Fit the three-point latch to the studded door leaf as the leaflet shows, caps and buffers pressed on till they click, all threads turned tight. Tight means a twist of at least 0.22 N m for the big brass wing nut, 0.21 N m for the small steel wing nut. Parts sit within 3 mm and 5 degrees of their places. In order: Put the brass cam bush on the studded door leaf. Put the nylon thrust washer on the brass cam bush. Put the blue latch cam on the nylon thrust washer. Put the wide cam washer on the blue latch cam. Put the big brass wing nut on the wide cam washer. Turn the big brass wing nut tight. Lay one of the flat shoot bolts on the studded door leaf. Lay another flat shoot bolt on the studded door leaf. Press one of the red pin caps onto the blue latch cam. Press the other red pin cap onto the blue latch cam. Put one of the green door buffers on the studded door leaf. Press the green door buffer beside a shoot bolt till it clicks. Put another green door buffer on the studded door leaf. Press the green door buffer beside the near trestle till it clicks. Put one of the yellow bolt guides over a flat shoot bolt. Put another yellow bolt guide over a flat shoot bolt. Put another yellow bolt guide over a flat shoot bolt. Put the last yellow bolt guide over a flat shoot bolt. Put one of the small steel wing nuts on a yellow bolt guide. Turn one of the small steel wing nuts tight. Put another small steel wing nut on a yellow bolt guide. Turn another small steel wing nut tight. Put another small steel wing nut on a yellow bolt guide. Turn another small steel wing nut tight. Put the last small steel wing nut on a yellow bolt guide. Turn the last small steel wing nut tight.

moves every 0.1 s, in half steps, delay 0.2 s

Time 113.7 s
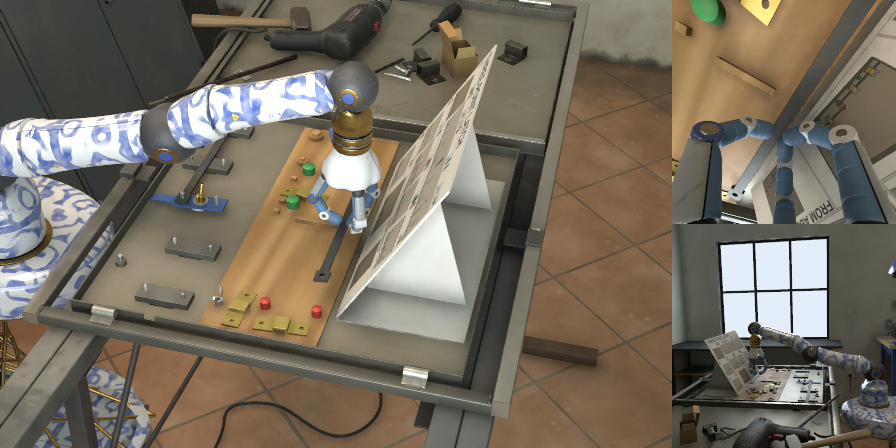C538 R506767604500600498597499474007t500479634i506504632m494504633e434738624

R482486503500500500500e453422484
R472490499500504500500e447422486
R464496498502508500500e448426492
R460500496504510500500
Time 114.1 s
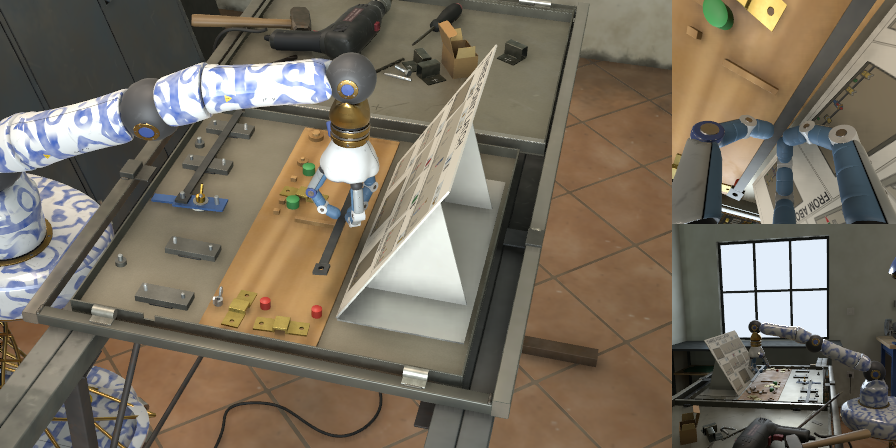C538 R504765605500600497597499475007t500479634i506504632m494504633e427724621

R460502496504510500500
R468502495502506502500
R480500497500504502500
R492500498
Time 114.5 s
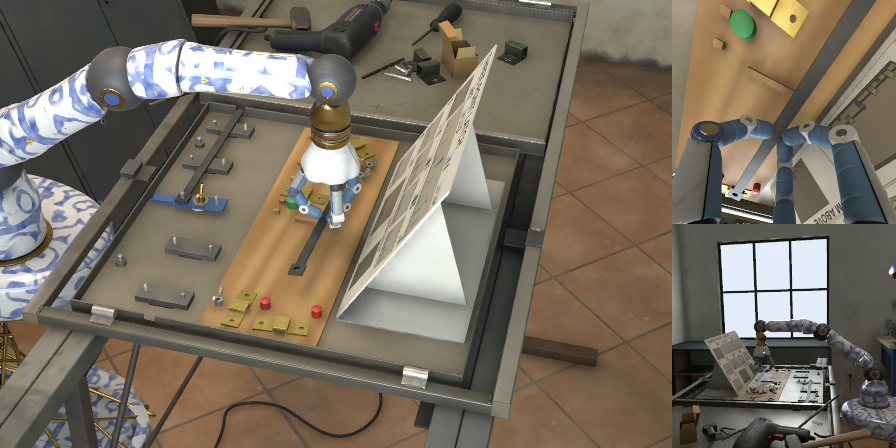C538 R496765604500600498595500469007t500479634i506504632m494504633e417710619

hold
hold
hold
R486496499502512500500
R468492495502526500500
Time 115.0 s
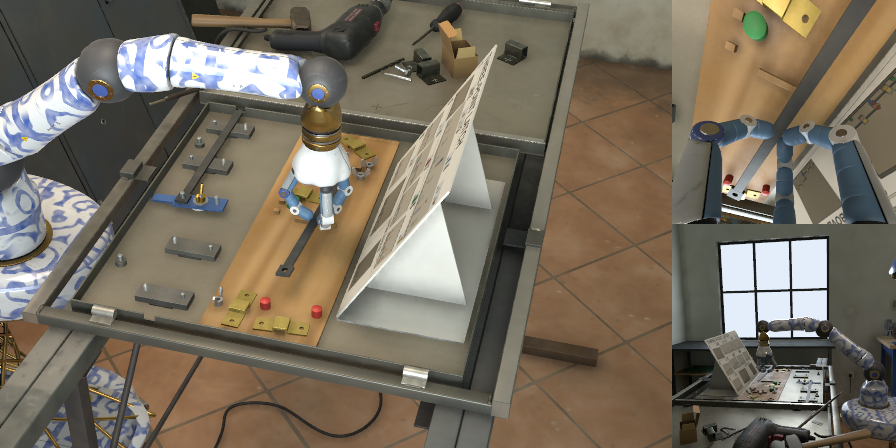C538 R494766603499600498594500467007t500479634i506504632m494504633e415708619

R446492490500542502500
R431496489500556502500
R415498488502570502500
R403496484504578502500
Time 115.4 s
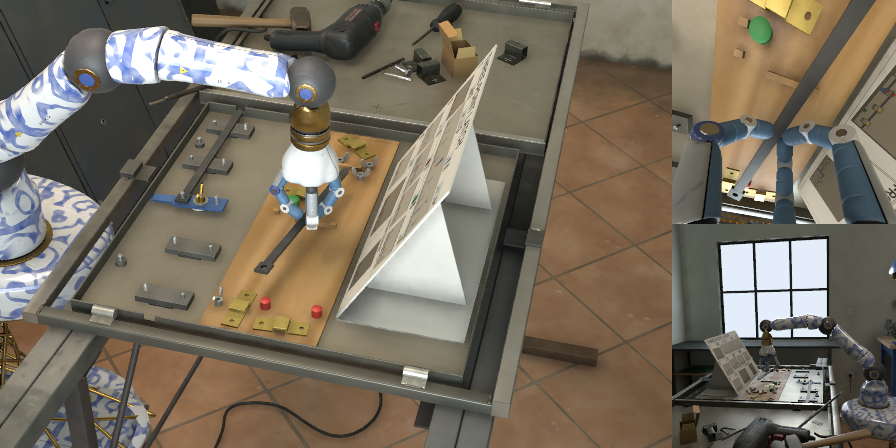C538 R488765602499600499587501451007t500479634i506504632m494504633e409703619

R399496483504582504500
R399496483504582504500
R399496483504582502500
R401496482504582502500
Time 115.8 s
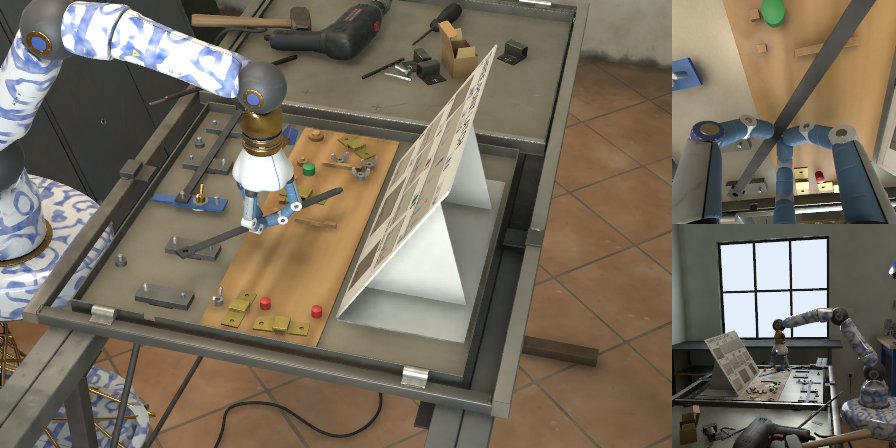C538 R469765600498600502550502413007t500479634i506504632m494504633e394691623

R409498484504584502500
R421498486504584502500
R439498489502582500500
R458498492502582500500
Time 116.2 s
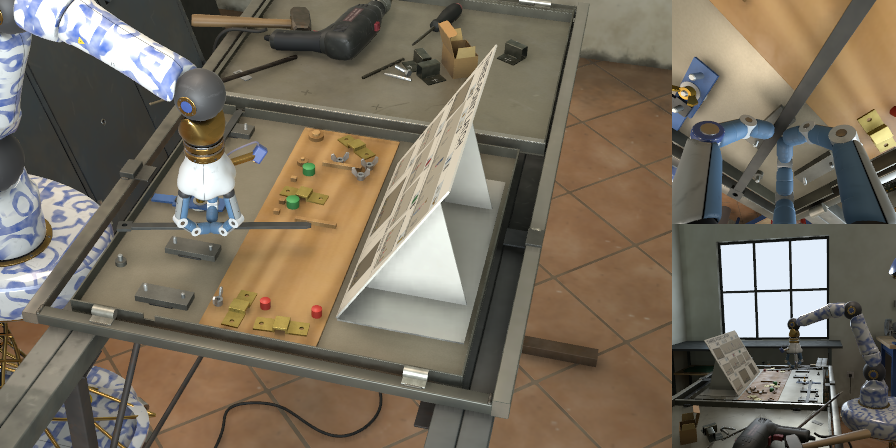C538 R448765596501600505492505400007t500479634i506504632m494504633e378683629

R478498497502582500500
R492498498502582500500
R500498500502582498500
R500498500502584498500
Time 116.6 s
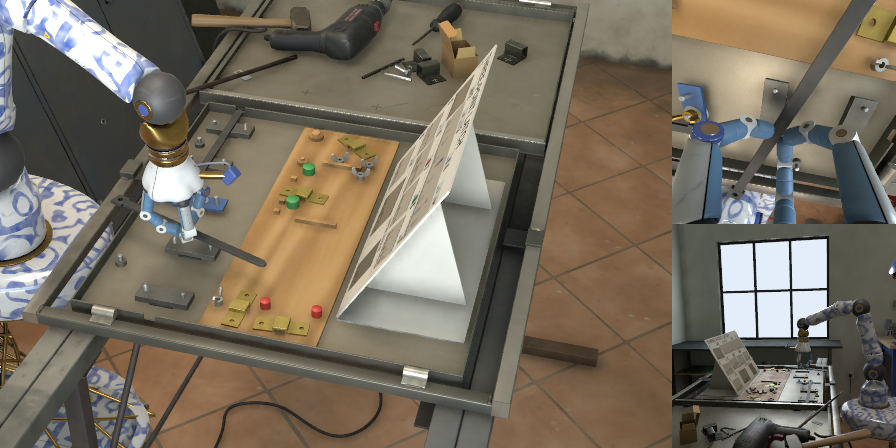C538 R439765595505600505432507427007t500479634i506504632m494504633e370681633

R500498500500584496500
R500500500500582496500
R500502502500574496500
R498506502500564498500
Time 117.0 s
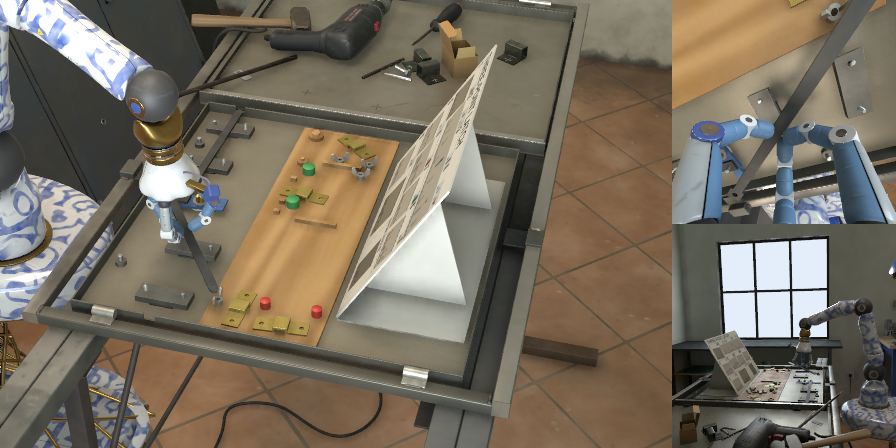C538 R439765594509600502405509471007t500479634i506504632m494504633e368680634

R498512500500550498500
R500514500498534498500
R500508500498518500500
R500502502500506500500
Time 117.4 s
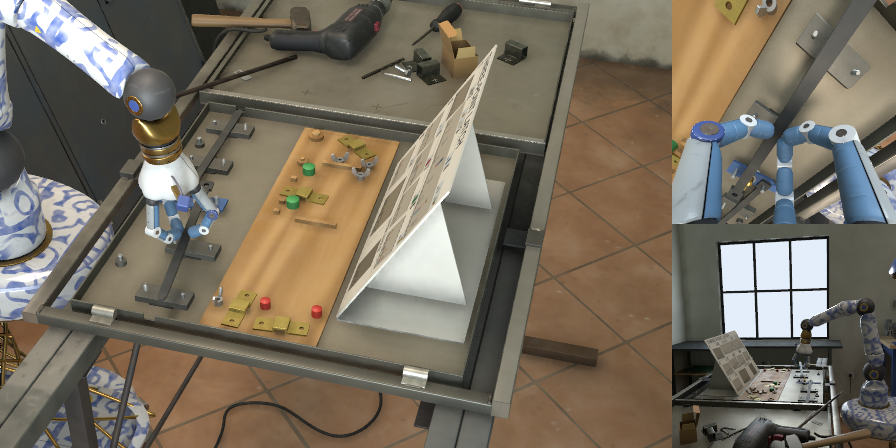C538 R439767594511599497402511518007t500479634i506504632m494504633e366680636

hold
hold
hold
R498506500500502494500
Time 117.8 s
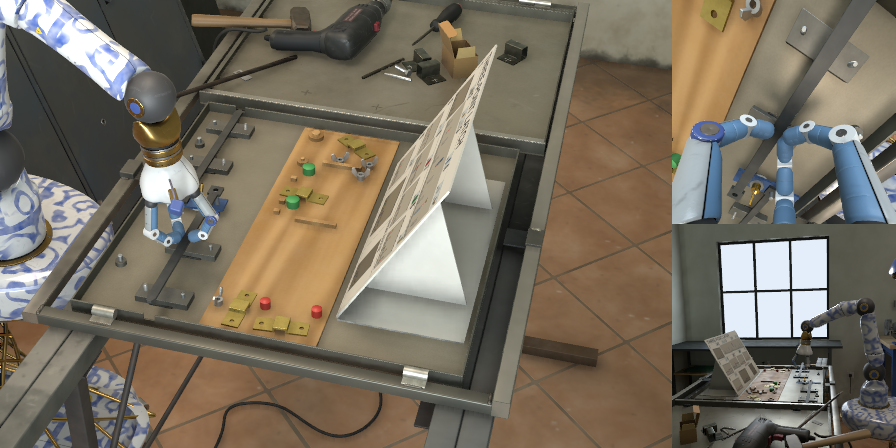C538 R439768595511599496404511525007t500479634i506504632m494504633e366680636

R498512502502504490500
R498510502502502492500
R500506500
R500506500
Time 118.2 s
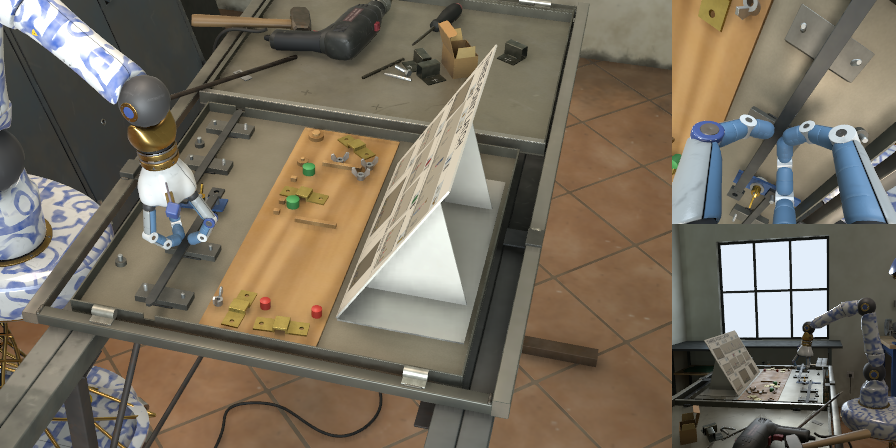C538 R439770595515599496405516527007t500479634i506504632m494504633e365680636

R500506500
R500508500
R500508500500500502500
R500510500502500506500
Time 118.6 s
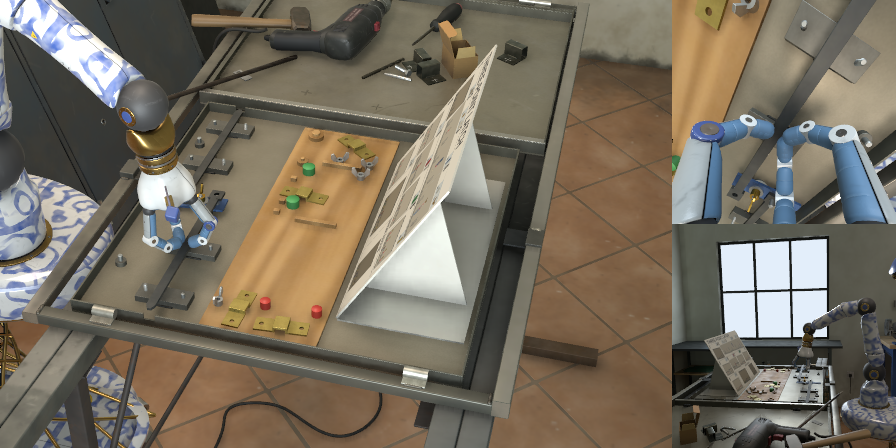C538 R439771595515599496405516527007t500479634i506504632m494504633e365680636

R502512500502500510500
R502512500503502512500
R502510500503502512500
R500508500502500508500
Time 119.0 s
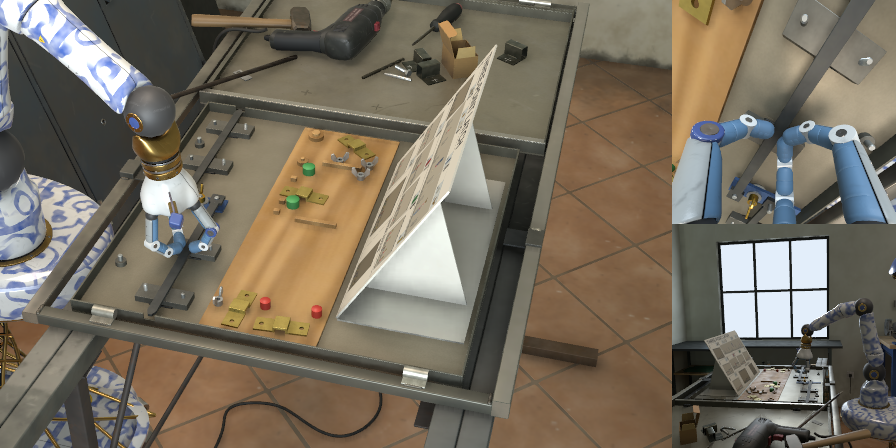C538 R439774595511599497404511527007t500479634i506504632m495504633e368680635

Rt500510494m509494492
hold
hold
R500498500500500500500
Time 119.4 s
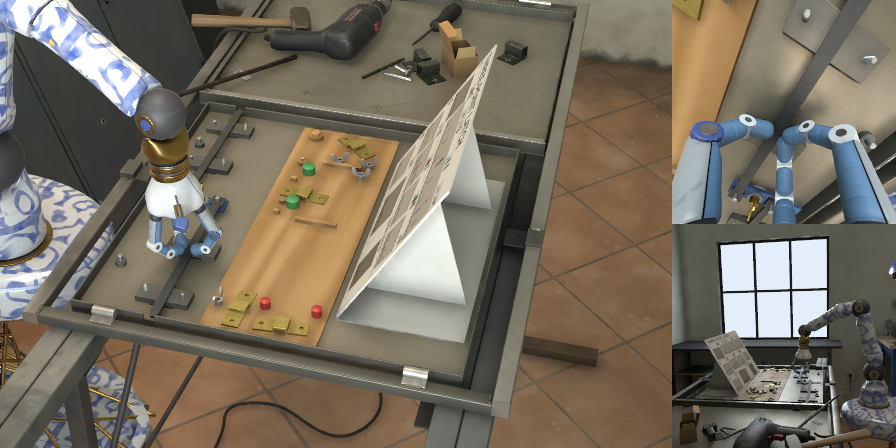C538 R439774595506600499404506527007t500479634i506503632m495503632e371681633

hold
hold
hold
R500500500
Rt500508495i495497496m505497495
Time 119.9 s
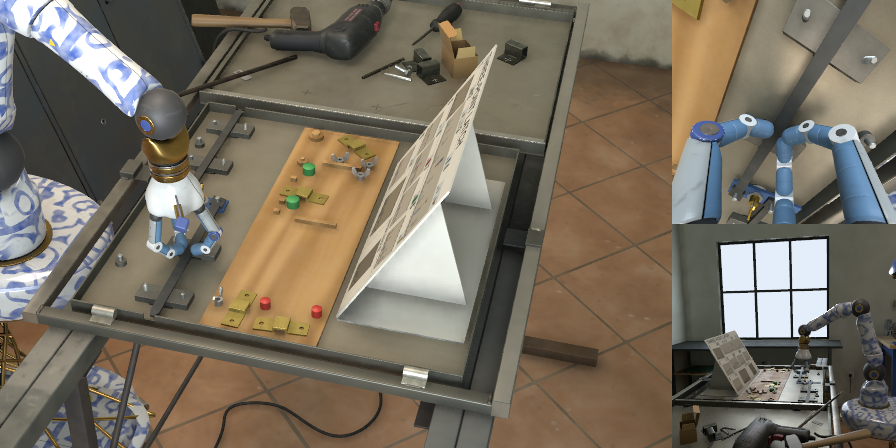C538 R439774595506600499404506527007t500479634i506503631m495503632e371681633

Rt500503496i505503499m495502498
Rt500499498i513507501m486507501
Rt500497499i515508502m485508502
Rm488506502
Ri505503501m494504501
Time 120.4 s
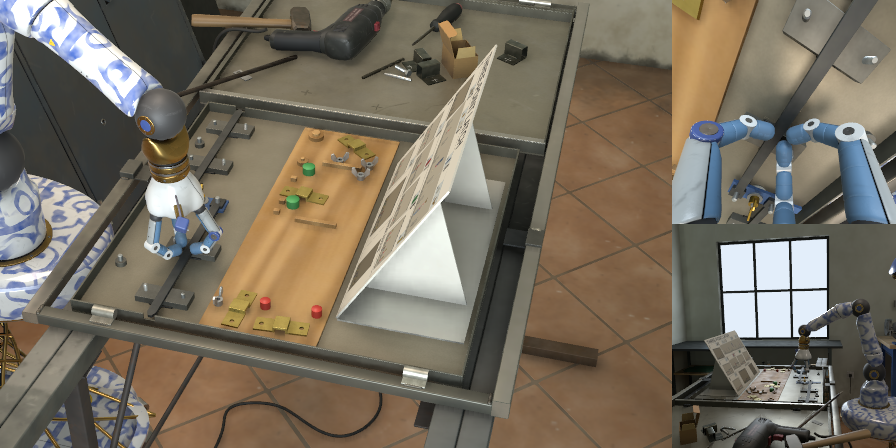C538 R439774595506600499404506527022t500478632i516509632m484508632e371681633

Rm497503500
hold
hold
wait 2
R500494500m501501501
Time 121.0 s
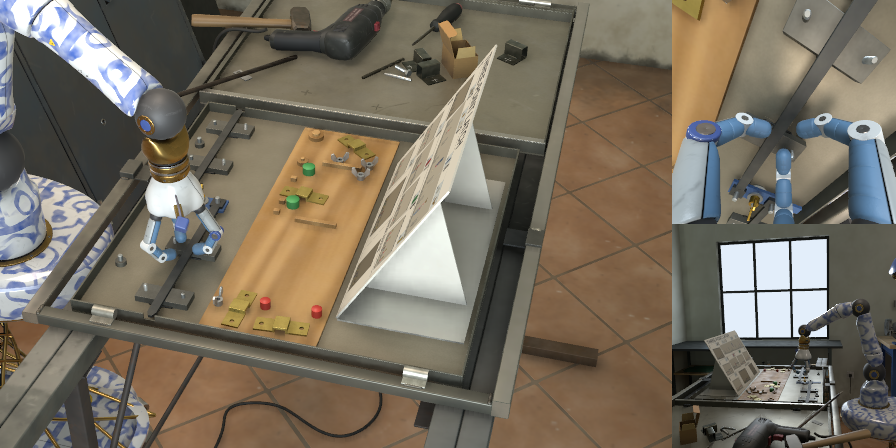C538 R439774595506600499404506528032t500476633i520512633m478512632e371681633

R500484500e500484500
R498470500e500466500
R498456500m501499500e500454500
R500446500e498454500
R502444500e498456502
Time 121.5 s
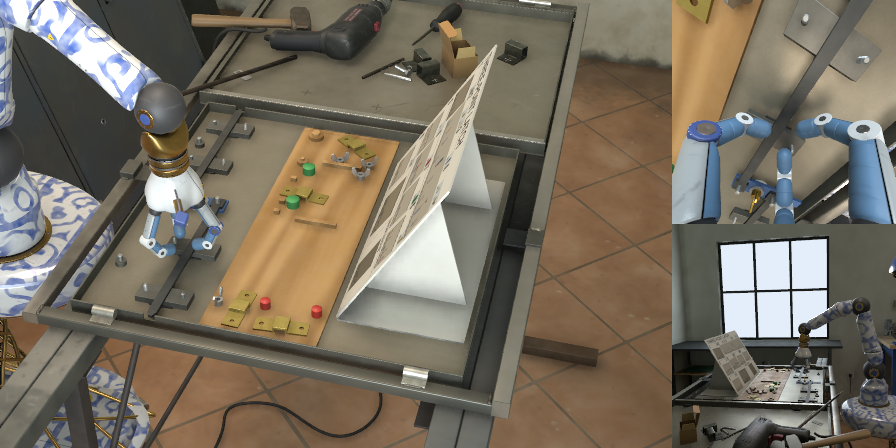C538 R439771595506600499404506527032t500476633i520512633m479513633e371678633

R500450500e498458500
R500460500e500458500
R500462498e502458500
R500460500e502458500
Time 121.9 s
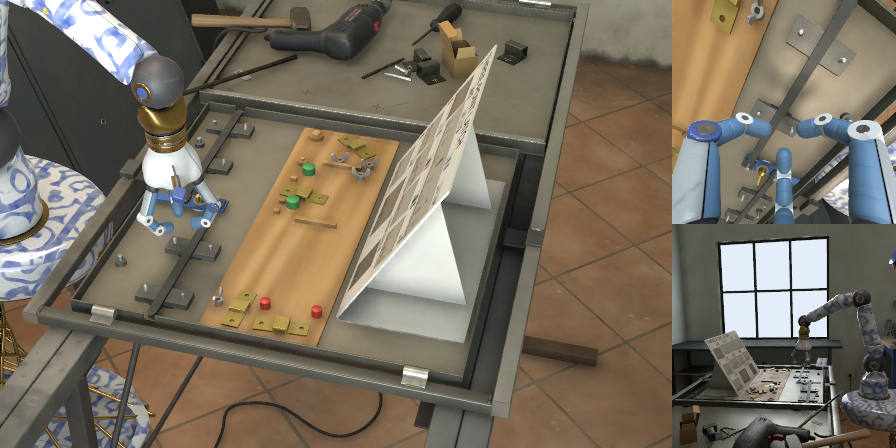C538 R439760595506600499404506527031t500476633i520512633m479512633e371669633

R500454500e498458500
R498456500e498458500
R500458500e500458500
R500460500e502458500
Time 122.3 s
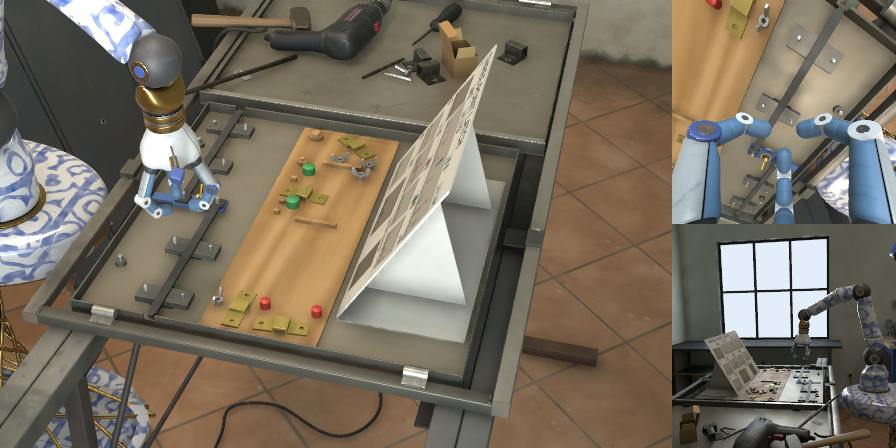C538 R439752595506600499404506527031t500476633i520512633m479512633e371660633

R500460500e502458500
R500464500e502458498
R500474500e504462498
R500486500e504478498
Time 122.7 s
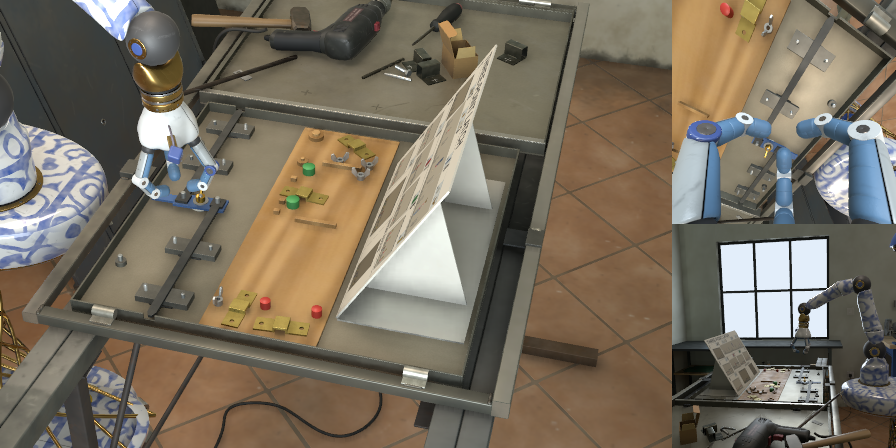C538 R439743595506600499404506527031t500476633i520512633m479512633e371651633

R500496500
hold
hold
hold
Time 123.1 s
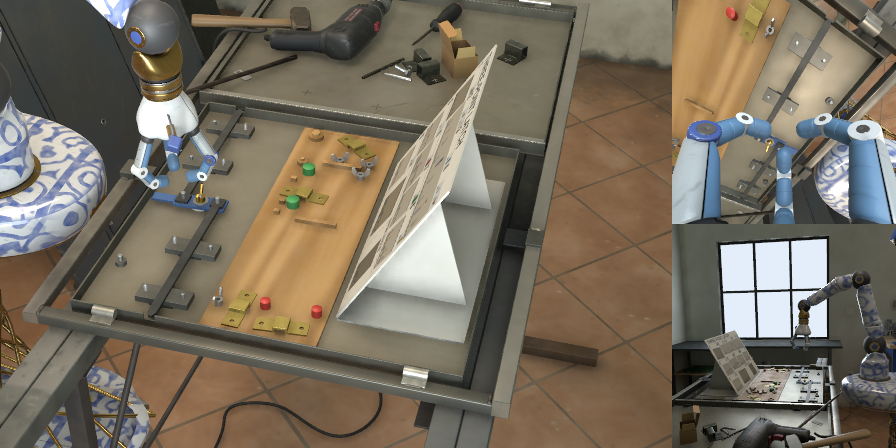C538 R439740595506600499404506527031t500476633i520512633m479512633e371646633

R512524489500498500500
R523550479500496502500
R540566464500494502500
R552570454500492502500
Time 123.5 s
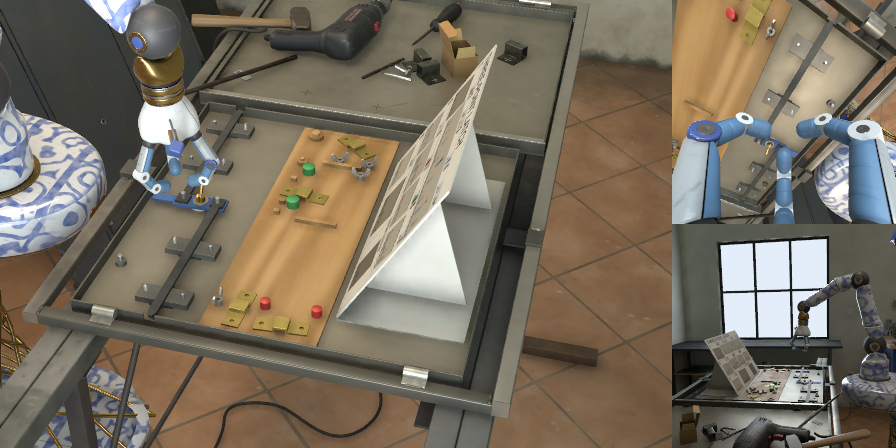C538 R441743594506600499404506527031t500476633i520512633m479512633e373647632

R565572441500490502500
R573570433500490502500
R577562428498490502500
R575552431498488502500
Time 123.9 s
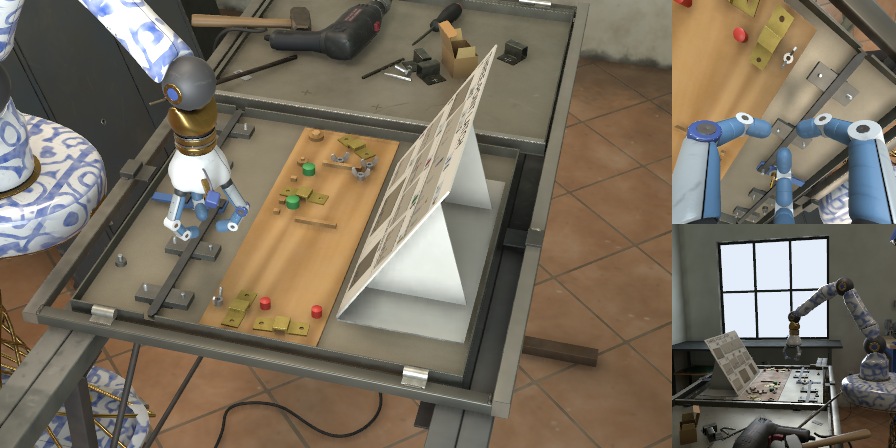C538 R452757583503600500402503521031t500476633i520512633m479512633e389654623

R569542437498488502500
R562534445498490500500
R548526458498494500500
R533518470498496500500
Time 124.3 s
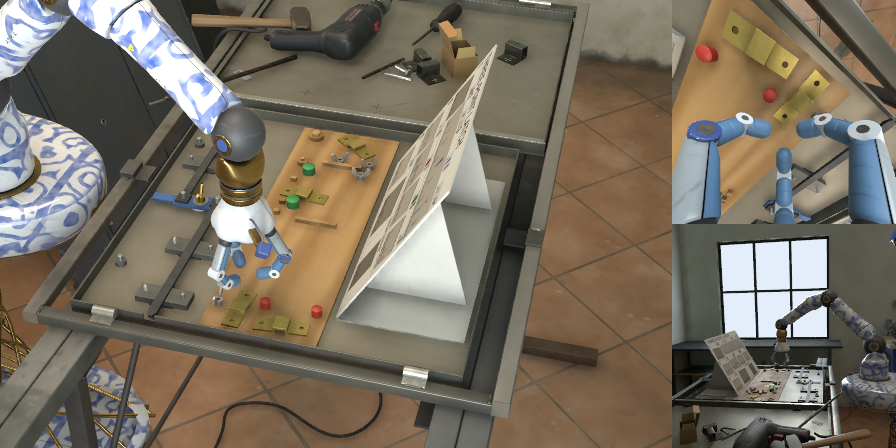C538 R467768570500600501401499513031t500476633i520512633m479512633e406668612

R517508485
hold
R500498500
hold
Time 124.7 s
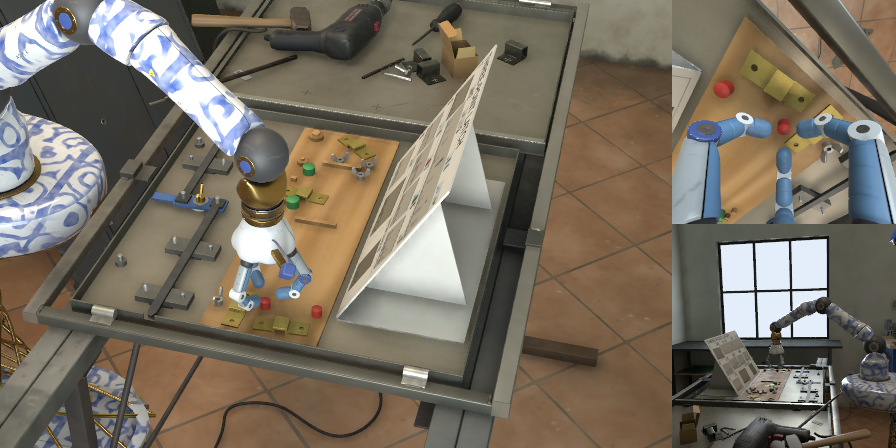C538 R473771564499600500401499510031t500476633i520512633m479512633e412677607

hold
R502504498500500498500t500505500i495497500m505497500
R502510498500500496500
R502516498t500505500
R500518500t500504497i494497496m506496496
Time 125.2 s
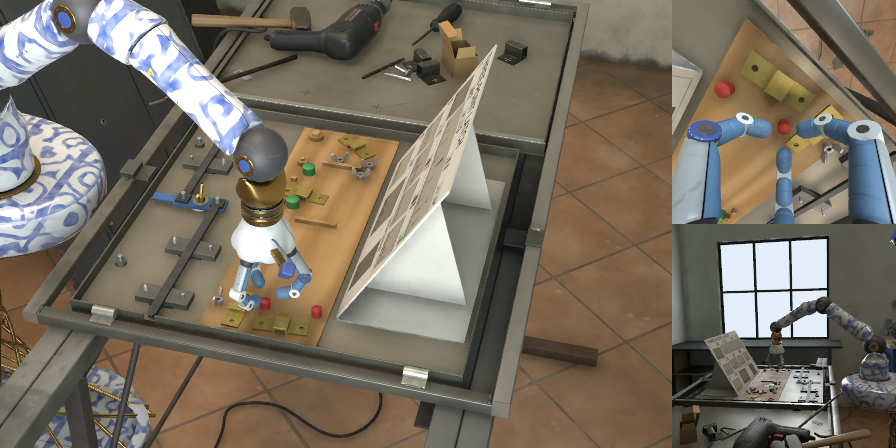C538 R473771564500600500401500510029t500477633i520511633m480511633e412677607

R500516500t500501500i499500500m501500500
R500512500
Rm498501501
hold
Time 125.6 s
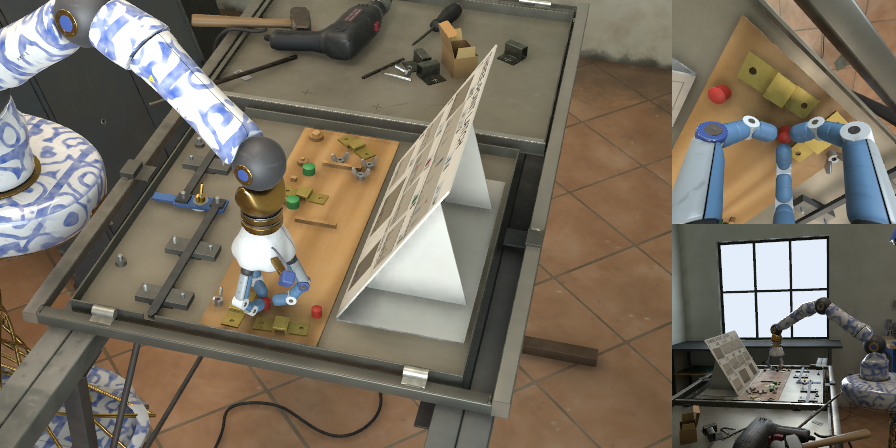C538 R473775564501600500401501510016t500483631i514508631m486508631e413678606

Ri501500500
hold
Rt500503500i498498500m502499500
Rt500505500i496498500m504498500
Rt500505500i496498500
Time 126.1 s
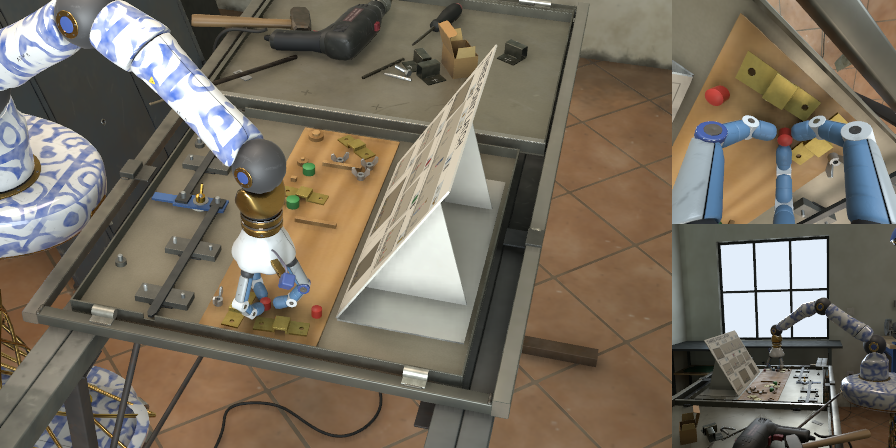C538 R473775564501600500401501510019t500482633i515509633m484509632e413678606

Rt500505500i495498500m504498500
Rt500501498i497498498m502499498
Rt500504496i494496495m506496495
Rt500506494i490494491m510494492
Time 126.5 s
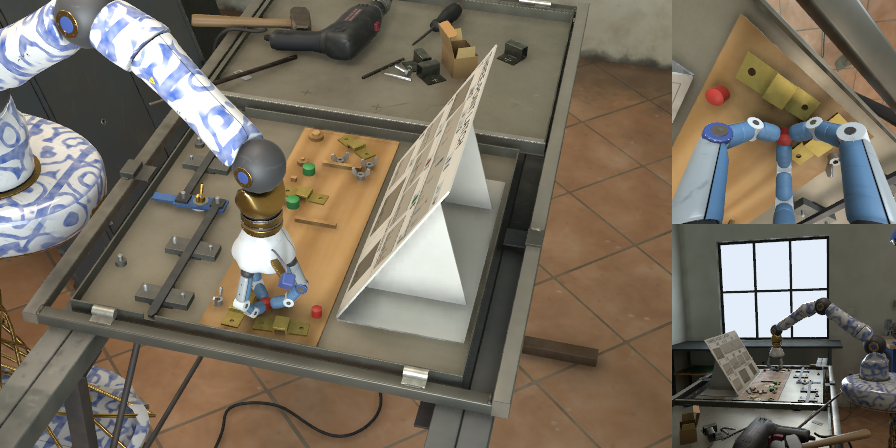C538 R473775564501600500401501510012t500487633i512507634m487508633e413678606

Rt500507495
hold
Ri491495494
hold
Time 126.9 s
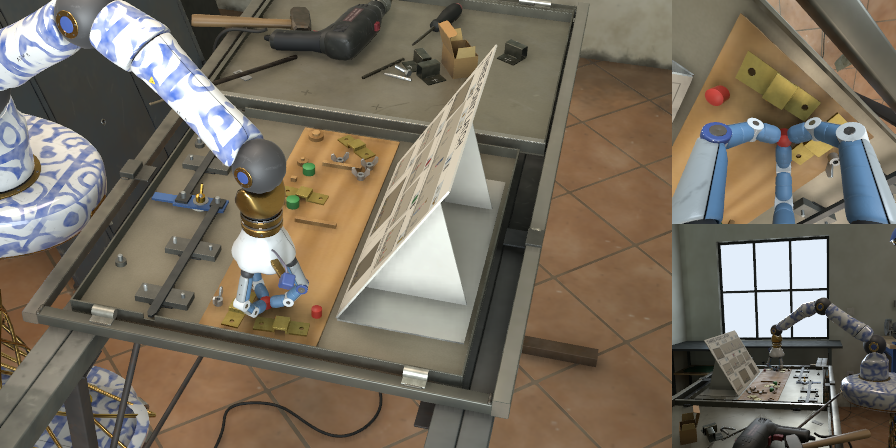C538 R473775564501600500401501510011t500487631i512507632m488507631e413678606

hold
R500494500
R500486500
R500474500
R500468502500498500500
R495464516500486500500
R488464535500474500500e475466513
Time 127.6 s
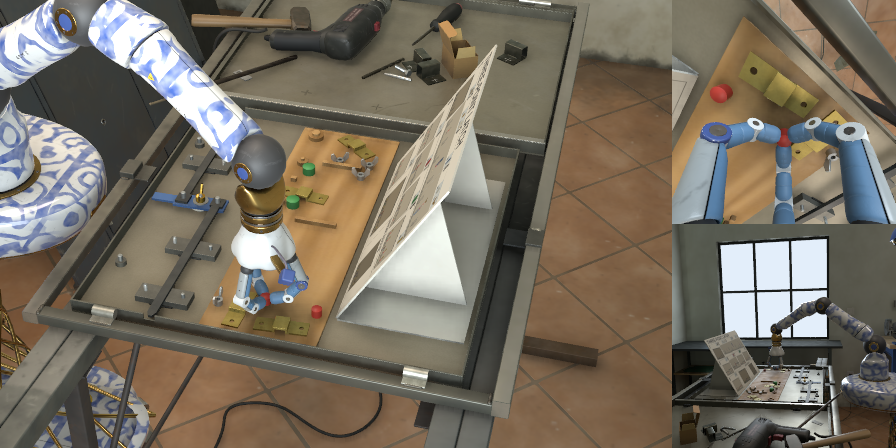C538 R473773564501600500401501510011t500487631i512507632m488507631e412677607

R479474559500458500500e467456522
R469490577500442502500e465454528
R464500598500428502500e461452534
R461500610500420502500e458452536
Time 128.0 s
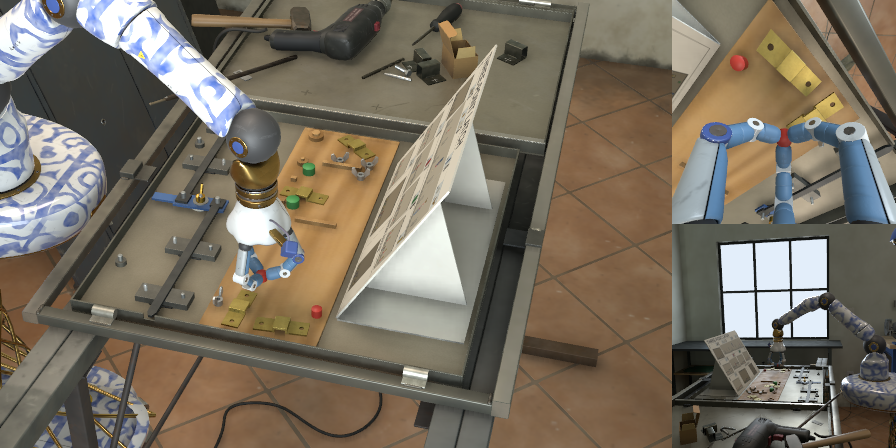C538 R471766571502600499400501493011t500487631i512507632m488507631e407670610

R457500616500416502500
R457500618500414502500
R457500618500414502500
R457500614502414502500
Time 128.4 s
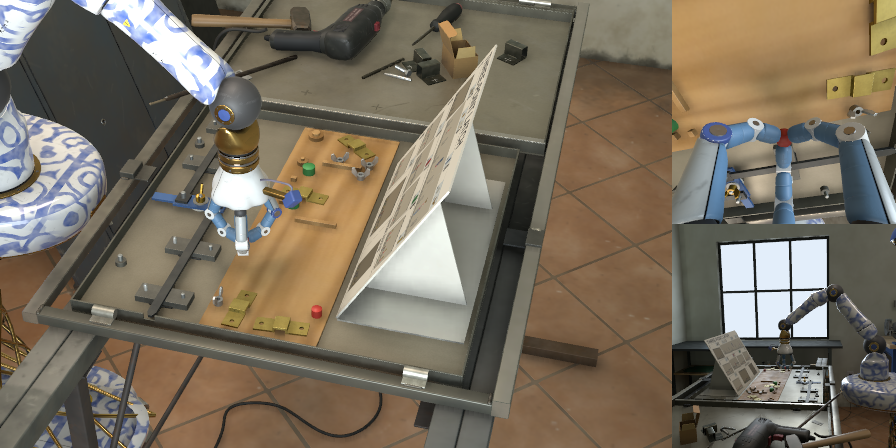C538 R463766592501600499419500441010t500487631i512507632m488507631e399660618

R461500604502414504500
R468502592500416502500
R475506571500422502500
R482510549502434502500
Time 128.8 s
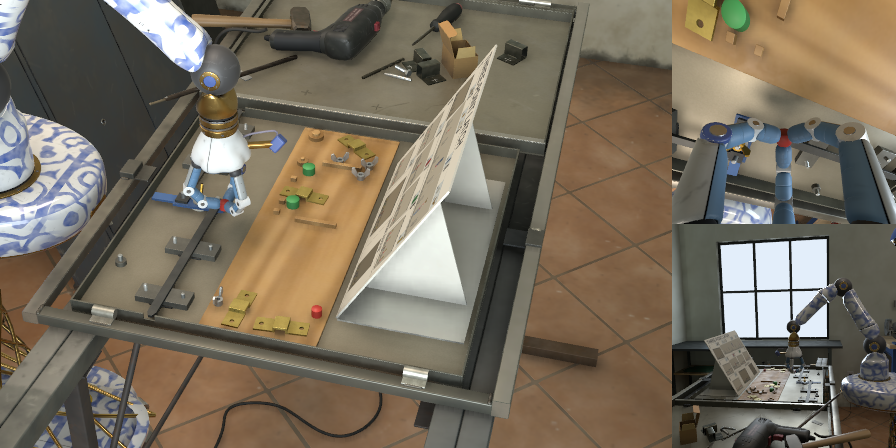C538 R454767616500600499469499405010t500487631i512507632m488507631e391654625

R491514524502450502500
R496516508502464502500
R500510500
R500504498502494500500
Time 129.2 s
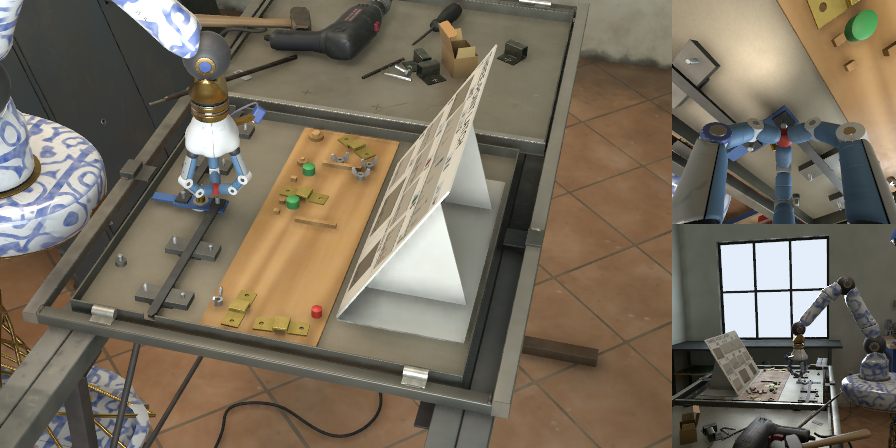C538 R450769626500600499517499401010t500487631i512507632m488507631e389653627

R500500500t500506497i491494493m510496494
hold
hold
hold
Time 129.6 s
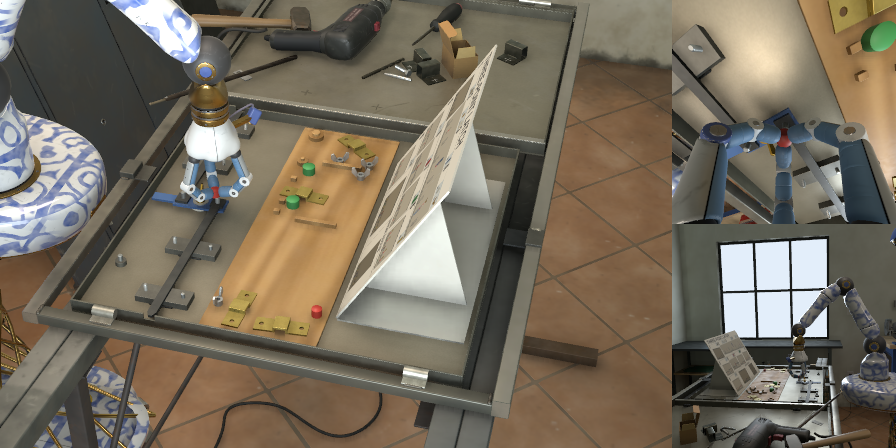C538 R450770627500600500525500403010t500487631i512506632m488507631e390653626

R502500500
R504500500
R504502500498500500500
R502504500
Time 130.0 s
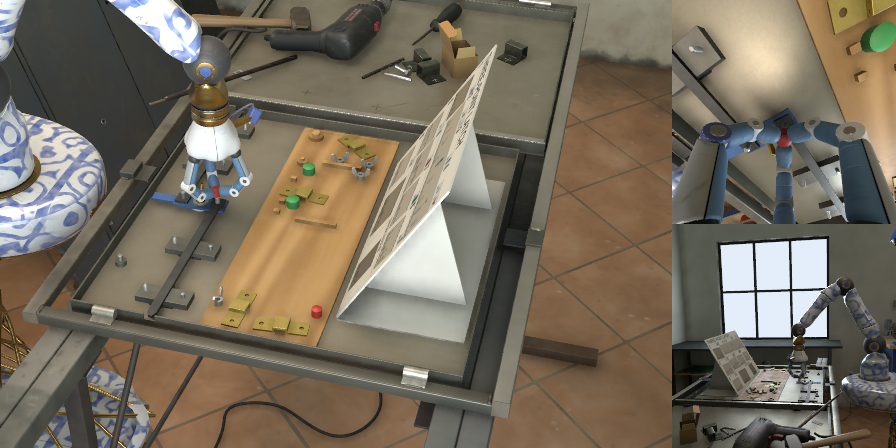C538 R450770627500600500525500403011t500487632i512506632m488507631e390653626

R500506500
R500506500
R500508500
R500508500
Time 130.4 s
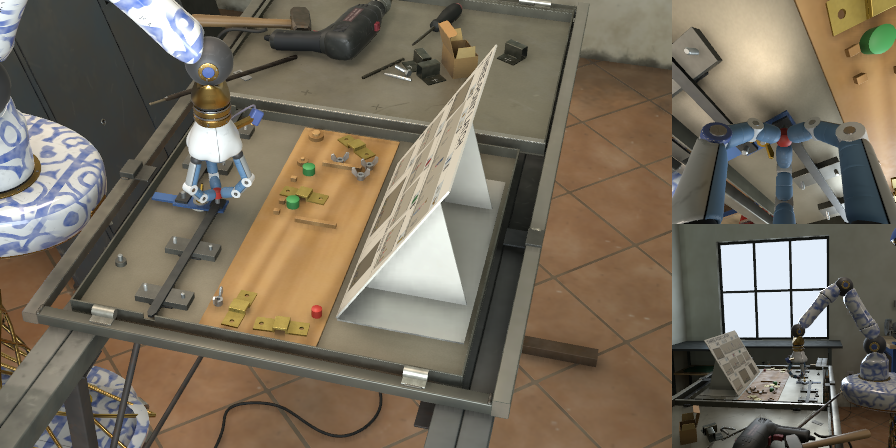C538 R451771627500600499525499403011t500487632i512506632m488507631e391654626

R500510500
R498510500
R498510500i490496493m509495494
R500508500
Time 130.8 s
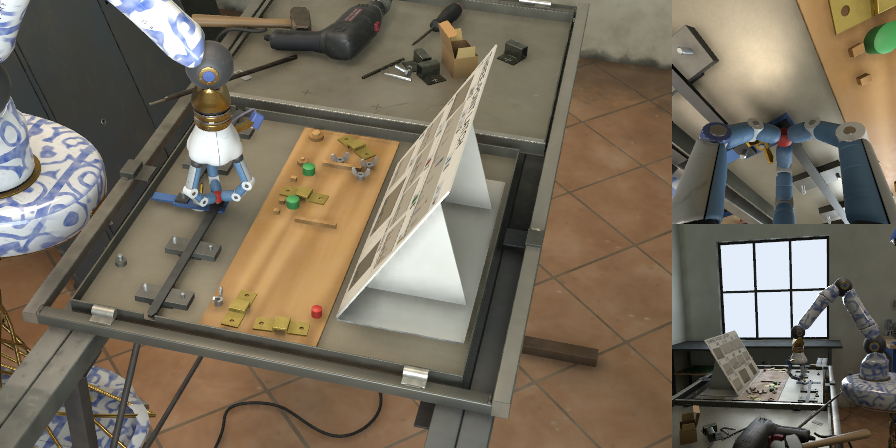C538 R451773627500600499525499403011t500487632i512506632m488507631e392654626

R500510500
R500512500
R498512500
hold
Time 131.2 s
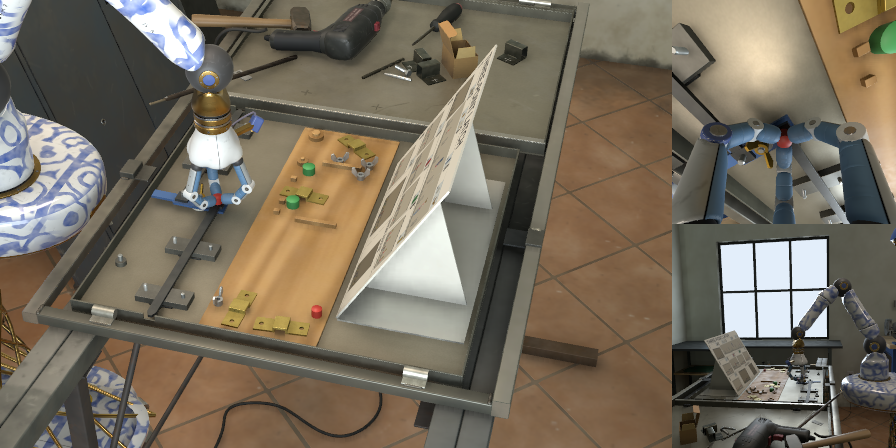C538 R451774627500600499525499403010t500487632i512506631m488507631e393655626

hold
R498504498t500503499i495497498m505497498
R498502498t500500501i499500500m501500500
Rt500499500i501500500m499500500
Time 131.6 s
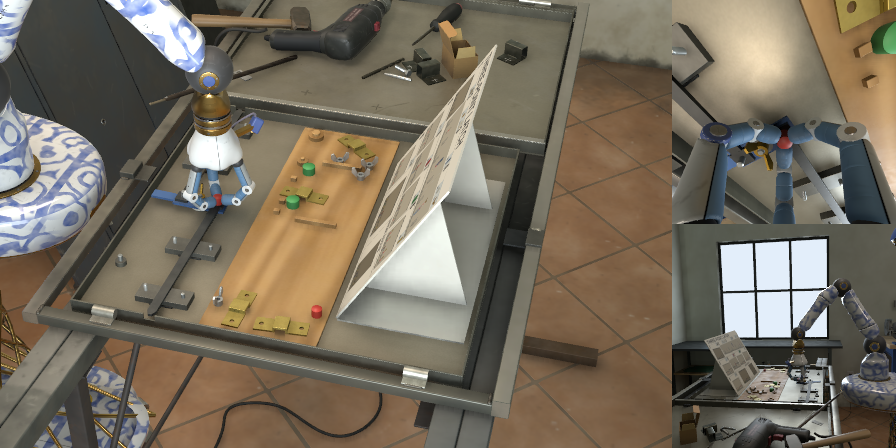C538 R451775627500600499525499403011t500487631i512507631m488507631e394655626

R500502500t500498500i501501500m499501500
Rt500498500i502501500m498501500e500502492
Rt500497500i502502500m498501500
Rt500495500i503502500m496502500
